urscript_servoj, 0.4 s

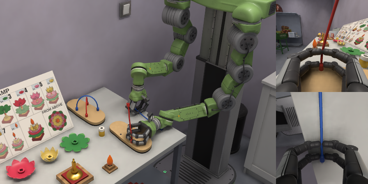R joints -4 -40 60 87 129 136 140, 367 -178 -4, 1 0 -100, 99 -14 1, 2, tips 18 -9 129, 18 8 130, -18 12 129, -18 -13 129. L joints -35 -7 14 73 61 43 10, 599 3 57, 100 -1 4, -1 -100 1, 0, tips 18 8 130, 18 -7 131, -18 -12 129, -18 10 128. Torso joints 679. Base. Camera 1553 953 1133, -62 -59 -52, -70 71 3
servoj([-0.0648, -0.6932, 1.0407, 1.5271, 2.2524, 2.3752, 2.4512]) # right
rq_move(252) # right
set_thumb([0.018, -0.009, 0.129]) # right
set_index([0.018, 0.008, 0.130]) # right
set_middle([-0.018, 0.012, 0.129]) # right
set_ring([-0.018, -0.013, 0.129]) # right
servoj([-0.6184, -0.1191, 0.2404, 1.2740, 1.0729, 0.7455, 0.1691]) # left
rq_move(255) # left
set_thumb([0.018, 0.008, 0.130]) # left
set_index([0.018, -0.007, 0.131]) # left
set_middle([-0.018, -0.012, 0.129]) # left
set_ring([-0.018, 0.010, 0.128]) # left
set_torso([0.679])
set_base([0.000, 0.000, 0.0000])

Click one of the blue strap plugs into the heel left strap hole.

servoj([-0.0645, -0.6889, 1.0475, 1.5145, 2.2434, 2.3863, 2.4421]) # right
rq_move(255) # right
set_thumb([0.018, -0.004, 0.127]) # right
set_index([0.018, -0.002, 0.125]) # right
set_middle([-0.018, 0.003, 0.125]) # right
set_ring([-0.018, -0.004, 0.125]) # right
servoj([-0.6168, -0.1058, 0.2347, 1.2621, 1.0594, 0.7463, 0.1871]) # left
set_thumb([0.018, -0.010, 0.116]) # left
set_index([0.018, 0.020, 0.107]) # left
set_middle([-0.018, 0.014, 0.110]) # left
set_ring([-0.018, -0.014, 0.111]) # left
set_torso([0.678])
set_base([0.000, 0.000, 0.0001])
